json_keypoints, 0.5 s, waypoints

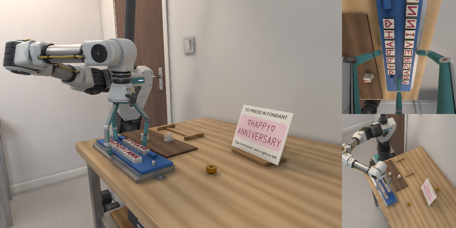R 585 -246 34, -12 0 -99, -46 -89 6, 116, tips 0 -65 199, 56 33 199, -55 31 200. Camera 1302 -502 268, -84 52 -19, 53 85 -4
{"arm": {"points": [599.5, -245.7, 153.0, 615.6, -185.7, 29.9, 553.5, -306.1, 37.9], "thumb": [0.0, -64.7, 199.3], "index": [56.3, 32.7, 199.2], "middle": [-54.6, 31.3, 199.8]}}

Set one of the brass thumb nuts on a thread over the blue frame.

{"arm": {"points": [610.3, -239.6, 182.0, 619.1, -191.7, 60.2, 575.8, -288.1, 65.1], "thumb": [0.0, -48.4, 199.3], "index": [41.5, 24.4, 199.2], "middle": [-42.3, 24.1, 199.7]}}
